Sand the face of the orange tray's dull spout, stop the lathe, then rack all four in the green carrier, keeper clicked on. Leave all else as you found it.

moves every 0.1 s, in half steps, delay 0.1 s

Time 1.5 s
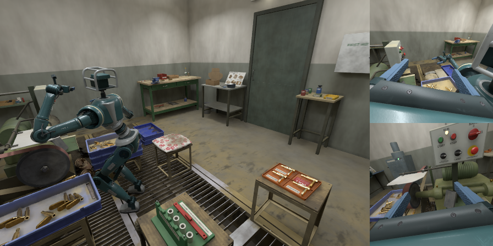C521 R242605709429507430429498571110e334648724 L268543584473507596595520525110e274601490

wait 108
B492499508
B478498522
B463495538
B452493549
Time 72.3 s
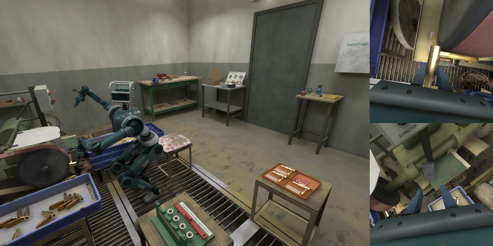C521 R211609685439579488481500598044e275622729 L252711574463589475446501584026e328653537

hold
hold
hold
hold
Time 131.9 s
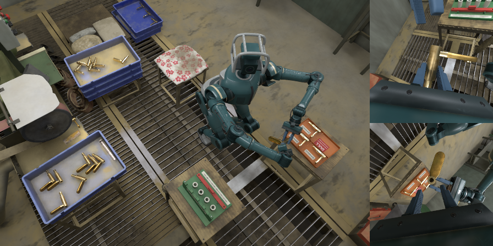C561 R656859402534568565465445576044e572820405 L667876417475573436432534565026e722832516

hold
hold
hold
hold
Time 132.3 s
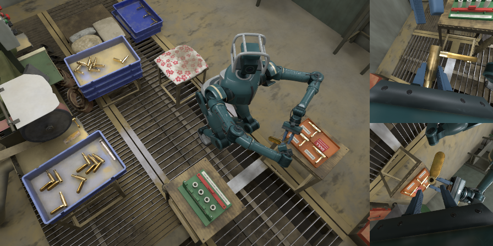C561 R656859402534568565465445576044e572820405 L667876417475573436432534565026e722832516

hold
hold
hold
hold
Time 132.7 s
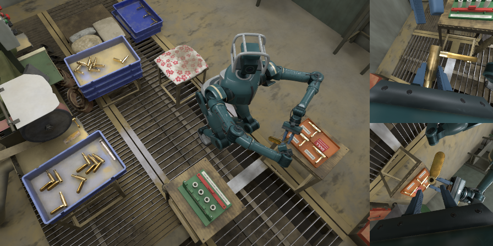C561 R656859402534568565465445576044e572820405 L667876417475573436432534565026e722832516

hold
hold
hold
hold
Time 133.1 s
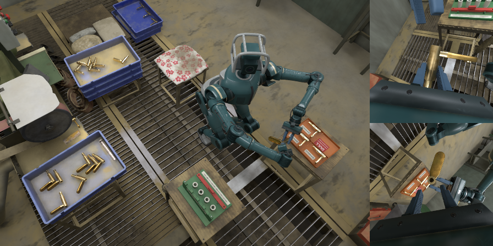C561 R656859402534568565465445576044e572820405 L667876417475573436432534565026e722832516

hold
hold
hold
hold
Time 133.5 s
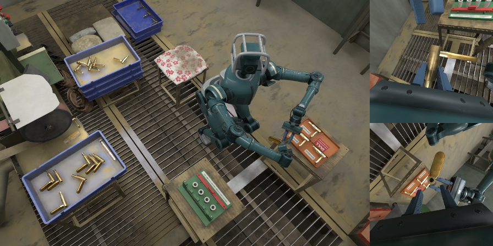C561 R656859402534568565465445576044e572820405 L667876417475573436432534565026e722832516

hold
hold
hold
hold
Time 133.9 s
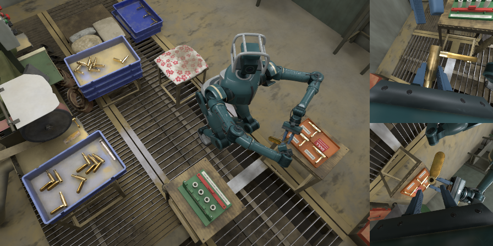C561 R656859402534568565465445576044e572820405 L667876417475573436432534565026e722832516

hold
hold
hold
hold
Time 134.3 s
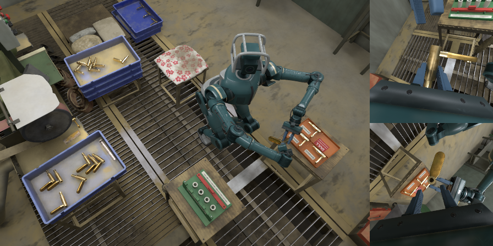C561 R656859402534568565465445576044e572820405 L667876417475573436432534565026e722832516

hold
hold
hold
hold
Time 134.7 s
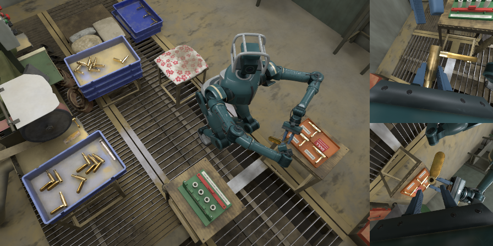C561 R656859402534568565465445576044e572820405 L667876417475573436432534565026e722832516

hold
hold
hold
hold
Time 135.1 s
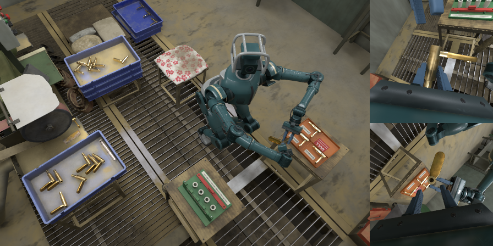C561 R656859402534568565465445576044e572820405 L667876417475573436432534565026e722832516

hold
hold
hold
R501502502
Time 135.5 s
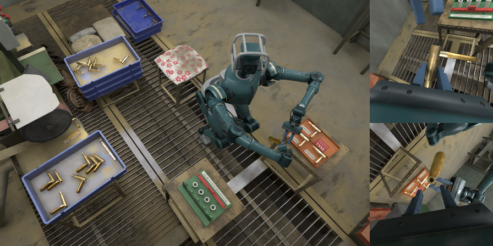C561 R656859402534568565465445576044e572820405 L667876417475573436432534565026e722832516

R509510514e503498501
R517522526e505498503
R522528535
R522530537
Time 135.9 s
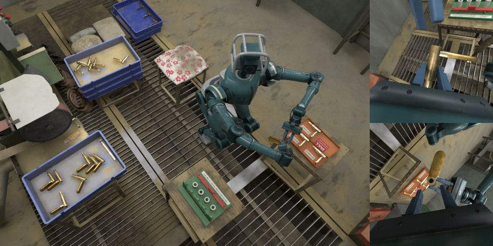C561 R658862406534568565465445576044e573820406 L667876417475573436432534565026e722833516

R522532537501500502500
R522532535
R518530530
R512526524
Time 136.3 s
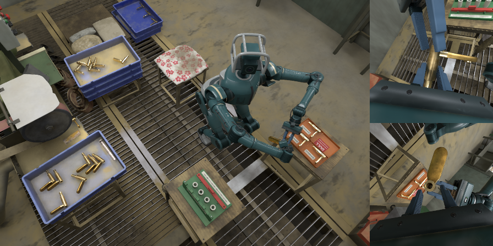C561 R663869414534568565466445576044e575822406 L667876417475573436432534565026e722833516

R511522520
R510518518
hold
R501504504
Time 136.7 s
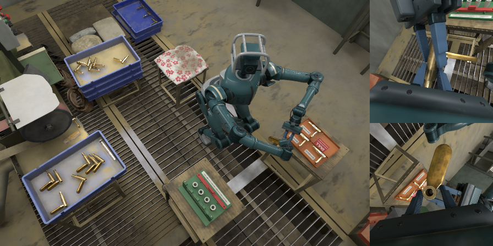C561 R665874418534568565466445576044e576823406 L667876417475573436432534565026e722833516

hold
hold
hold
hold
